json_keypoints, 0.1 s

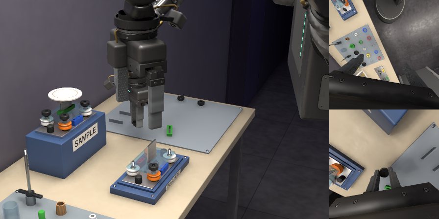R 553 -271 68, 0 0 -100, 61 -79 0, 25. L 419 359 400, 0 0 -100, -61 79 0, 110. Camera 267 1093 728, 13 -90 -41, -99 -15 1
{"right": {"points": [552.9, -270.6, 188.5, 538.8, -252.9, 68.5, 566.2, -288.4, 68.4]}, "left": {"points": [419.4, 359.5, 519.9, 379.7, 410.5, 399.7, 459.2, 307.7, 400.0]}}

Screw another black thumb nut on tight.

{"right": {"points": [548.4, -239.1, 192.3, 533.9, -228.3, 72.4, 562.4, -248.2, 72.2]}, "left": {"points": [419.5, 360.1, 519.7, 379.8, 411.1, 399.5, 459.3, 308.2, 399.9]}}
